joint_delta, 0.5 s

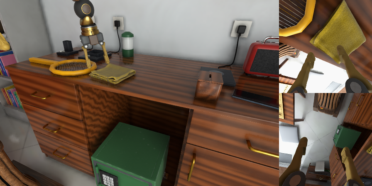R joints 116 5 76 87 116 81 -103, 428 43 977, 0 0 -100, 0 100 0, 100. L joints 138 11 -28 112 28 -20 -94, 404 447 837, 9 9 -99, 66 74 13, 67. Torso joints 320. Camera 821 -99 1043, -32 82 -48, 93 37 1

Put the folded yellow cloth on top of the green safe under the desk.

L509592523548407602372508
